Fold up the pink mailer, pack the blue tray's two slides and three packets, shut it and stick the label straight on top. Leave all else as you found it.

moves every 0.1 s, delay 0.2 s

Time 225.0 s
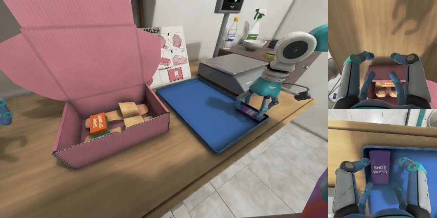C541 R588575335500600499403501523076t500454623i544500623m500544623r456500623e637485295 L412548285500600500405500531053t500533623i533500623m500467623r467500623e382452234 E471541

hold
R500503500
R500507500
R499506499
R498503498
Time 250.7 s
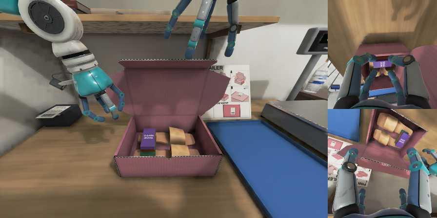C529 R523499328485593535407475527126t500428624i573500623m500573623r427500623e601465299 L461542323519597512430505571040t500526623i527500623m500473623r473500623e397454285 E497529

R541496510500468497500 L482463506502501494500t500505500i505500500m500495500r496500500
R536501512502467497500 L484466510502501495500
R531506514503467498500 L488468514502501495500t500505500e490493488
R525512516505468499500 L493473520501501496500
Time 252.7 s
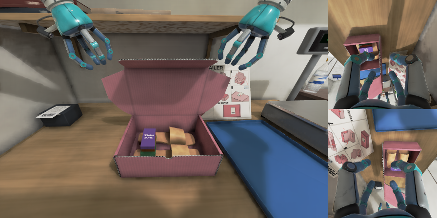C529 R555510346465592515432486428060t500460623i534500623m500534623r466500623e622477287 L452511344534593517433511574050t500532623i531500623m500468623r469500623e390449279 E497529

Rt500509498i489500497m500489497r511500497
Rt500501501i506500502m500506502r494500502 Le495513501
Ri505500501m500505501r495500501 Le492524502
Le492528502
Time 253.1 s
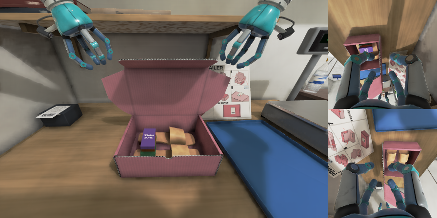C529 R555510346465592515432486428045t500468623i527500622m500527622r474500622e622477287 L452511344534593517433511574050t500532623i531500623m500468623r469500623e390449279 E497529

Le494530503
Le496530503
L500498499e498531503
Le500530504
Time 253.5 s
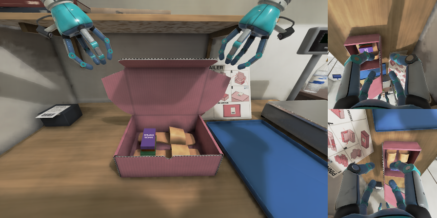C529 R555510346465592515432486428049t500469623i531500623m500531623r469500623e622477287 L452511344534593517433511574050t500532623i531500623m500468623r469500623e387461281 E497529

Re500499500 Le502529503
Le504530503
Le507533503
Le509532503
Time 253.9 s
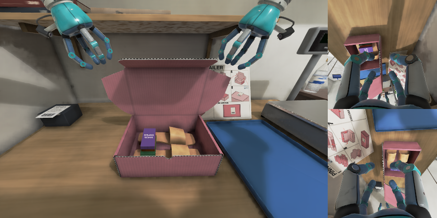C529 R555510346465592515432486428049t500468623i531500623m500531623r469500623e622477287 L452510344534593516433511574050t500532623i531500623m500468623r469500623e387473282 E497529

L500499500e512532503
Le514531503
Le516529503
L500498499e519528503
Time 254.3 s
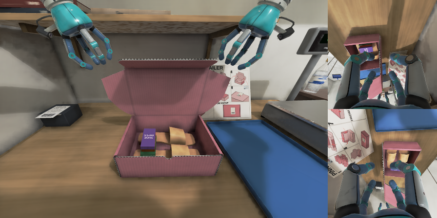C529 R555510346465592515432486428049t500468623i531500623m500531623r469500623e622477287 L452511344534593516433511574050t500532623i531500623m500468623r469500623e391487284 E497529

Le523528503
Le524526502
L500499499500499500500e519519501
L500499499e509509500
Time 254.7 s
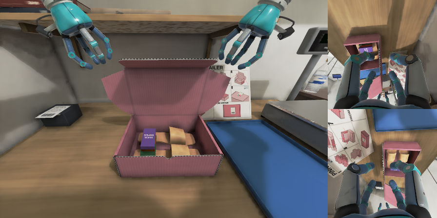C529 R555510346465592515432486428049t500468623i531500623m500531623r469500623e622477287 L452510345534593516433511574050t500532623i531500623m500468623r469500623e400499285 E497529

hold
hold
R496514498502500500500t500501500i499500500m500499500r501500500 L509513498500496498500t500499500i499500500m500501500e495507495
R493528497504501500500t500507498i491500498m500491498r509500498 L515527497500491496500t500493498i489500496m500512496r510500497e491512491
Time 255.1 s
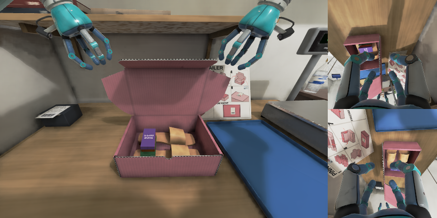C529 R555511346465592515432486428049t500468623i531500623m500531623r469500623e622477287 L452511344534593517433511573050t500532623i531500623m500468623r469500623e405504286 E497529

R495528498t500503500i497500500m500497500r503500500 L511528498499492497500t500497500i497500500m500503500r502500500e490510491
R499521501501502500500t500508498i490500497m500490497r510500497 L504522501499495499500t500493498i488500497m500512497r511500497e494506494
R500518502499503500500t500499501i502500501m500502501r498500501 L501519502499497499500t500485494i478500491m500522491r522500491
R500516502498504501500t500502501i498500501m500498501r501500501 L500517502499497499500t500498500i497500500m500503500r503500500
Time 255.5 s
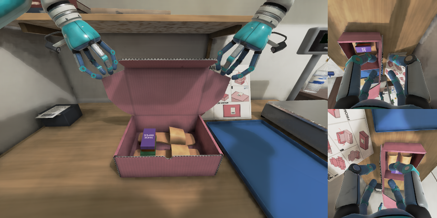C529 R553519346465592518432488428040t500473622i527500622m500527622r473500622e623481286 L456520344535592519427514567040t500528622i526500621m500475622r474500621e402507283 E497529

R500510501497508502500t500502500i498500500m500498500r502500500 L500510501497492498500t500491498i487500495m500513495r513500496
R500502500496513502500t500512495i483500493m500483493r517500493 L500503499495486497500t500506504i508500505m500492505r492500505
R500498499495516503500t500504499i496500499m500496499r504500499 L500499499494483497500t500495499i493500498m500507498r508500498
R500498498494516503500t500509497i488500496m500488496r512500496 L500498499493483496500t500502503i508500505m500492505r493500505
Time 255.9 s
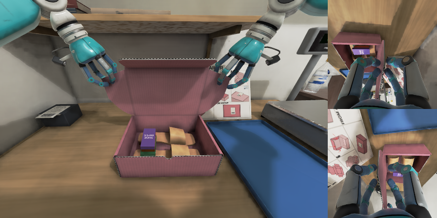C529 R553527347465592518427485434036t500475623i525500623m500525623r475500623e622485286 L456527345535592519422517561022t500520620i515500619m500486619r484500619e402510281 E497529

R500499496493518505500t500515493i481500490m500481490r519500490 L500498496492482495500t500501501i502500502m500498502r498500502
R499500493492519506500t500523487i471500480m500471480r529500480 L501499493492482494500t500497499i497500499m500504498r504500499
R499500491491520507500t500517491i481500488m500479487r519500488 L502500492492482494500t500492497i490500495m500510495r510500495
R500499491491521507500t500509496i493500497m500487494r509500496 L502500492492482493500t500495498i494500497m500506497r506500497
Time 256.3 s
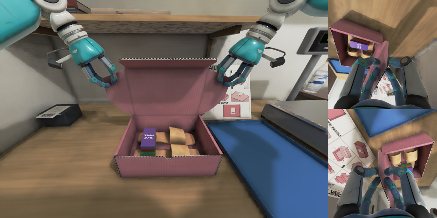C529 R553527347465592519414476456013t500485620i510500617m500512618r490500617e622485285 L456527345536591519411528536023t500520622i516500622m500484622r483500622e403512281 E497529

R499500491490521507500t500502500i501500502m500495499r501500501 L503500492491481493500
R497500491489521507500t500499501i506500504m500501501r496500503 L504500491490480493500t500497499i501500501m500505498r499500501e496505495
R497501491489521508500t500498501i507500504m500502501r493500503e505500495 L505500491490480492500i502500501m500505498r498500501e495504495
R496501490489521508500t500499501m500501501r494500503 L505500491490480492500t500498500i503500502m500504499r498500502
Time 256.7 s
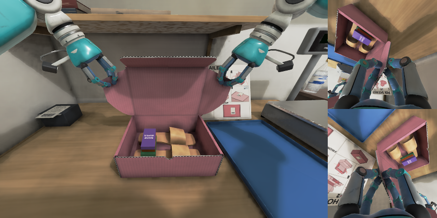C529 R552527343460590518408462487011t500487620i507500617m500511619r492500617e625487283 L457528342540590518408539507020t500518621i509500618m500485621r491500618e404516279 E497529

R495501490489521508500t500497502i505500502m500502501r495500503 L506500492489480492500t500499500i503500502m500503499r497500502
R494501492489521508500t500496502i504500502r496500502 L507500493489480492500t500500501i504500502m500502499r496500502
R493501493488520507500m500501500 L507500494489480492500t500501501i504500502m500501500r496500502
R492501493488520507500i503500501r497500501 L506500495489480493500t500502501i504500501r496500501e498503497
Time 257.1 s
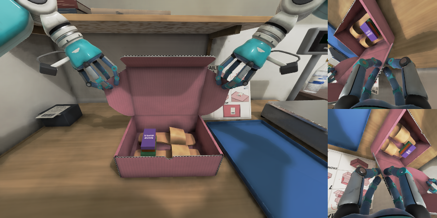C529 R550527339455588517415452521016t500486621i513500621m500516622r486500621e626487282 L460528338545588517416548475021t500517621i512500620m500483622r488500620e403519277 E497529

R491501494488520506500t500497501m500499500 L507500496488480494500i503500501m500501499r497500501e498500499
R490501495487521505500 L507500496487479494500i503500501m500502499r497500501
R490501495487521505500m500497500 L507501497486479494500
R491502496487520505500m500496499 L507501497487480495500t500502501
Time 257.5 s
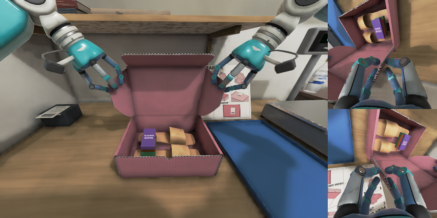C529 R546527337451586516431451552024t500483622i517500622m500521623r483500622e627488281 L464528336548586518432549446025t500517622i516500622m500479624r484500622e404521276 E497529

R494502498492513503500t500501501m500494499 L503501499491486497500t500500501i499500500m500507498r501500500
Rt500499501i502500501m500499500r499500501 L500502500t500498500i498500499m500509498r502500499
Lt500498499i497500499r503500499
Ri502500501 Lt500499499m500510498
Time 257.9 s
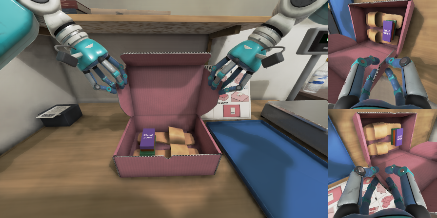C529 R543528336450585515450457575025t500482623i518500622m500520623r480500623e625489282 L467527335549585517451543425029t500519623i517500622m500477624r483500623e407522276 E497529

Rt500499500 Li498500500m500508498r501500500
Rm500500499 Li500500501
Rr502500499 L499499500500500500500r499500501
hold
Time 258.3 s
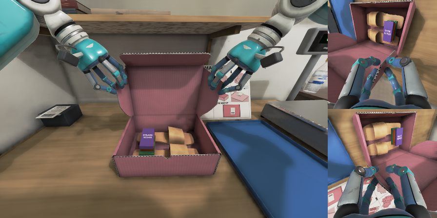C529 R542528336450585516450457576026t500480623i519500623m500520624r479500624e625489282 L467527335549585517452543424028t500521623i515500622m500479624r485500622e407522276 E497529

Rr503500499 Lm500506499
hold
Rr504500499
L499500500t500498500
L498502500499499499500
R499498498m500500501 L498504500498498498500m500505499
Rr505500499 Lt500498499i501500500r499500500
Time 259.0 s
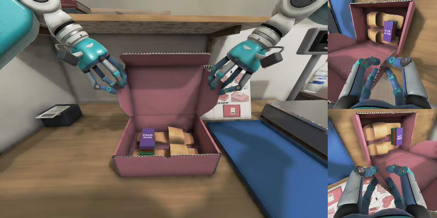C529 R542528336450585516450457576026t500480623i519500623m500520623r478500623e625489282 L467527335549585517451543424028t500521623i515500622m500480624r484500623e407522276 E497529

R500499500
L498503501
hold
Rr506500498 Lt500499500m500505498
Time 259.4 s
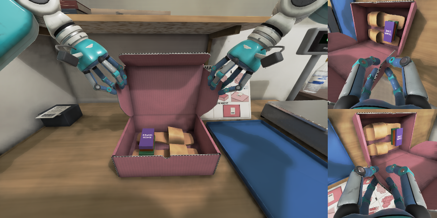C529 R542528335450585516450457575027t500480623i519500623m500520624r479500624e625489282 L467527335550585517452543424029t500521623i516500622m500479624r484500623e407523276 E497529

hold
R499500500m500499499
hold
Rm500499499r506500498
Rr507500498
hold
Rt500502500i498500500m500498500r505500498 Li499500500m500506499r501500500
R495499503499498500500t500504498i495500498m500495498r507500497 L497502501499500500500t500494498i492500497m500513496r508500497
R489497507500495500500t500511495i484500492m500484493r518500492 L496501503499501501500
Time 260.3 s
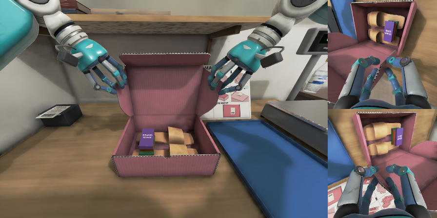C529 R542528335450585516450457575026t500480623i519500623m500520623r479500623e625489282 L467528335550585517452544424029t500521623i516500623m500479624r483500623e407523276 E497529

R487497506501495500500t500519489i473500483m500474484r529500483 L498501503499502500500m500512495r506500497
R490498502501497500500t500524484i468500474m500467474r537500471 L503500501500501500500i498500499
R493498499501498500500t500516489i483500487m500479485r532500478 L506500499501501500500
R493498498t500513492i491500494m500483489r530500481 L507499499501502500500t500497499i498500499m500507498r503500499
